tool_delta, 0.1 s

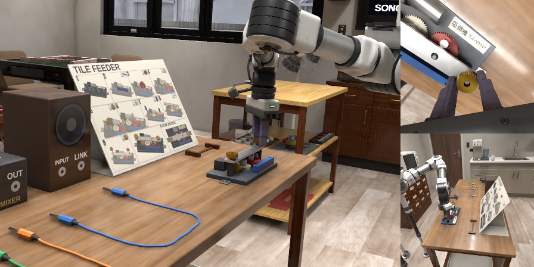R 181 302 1292, 0 100 -1, -35 1 94, 29. Base. Camera 373, 1 22 98, 100 -5 0

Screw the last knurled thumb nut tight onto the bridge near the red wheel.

R500500500500500515471 B500500500
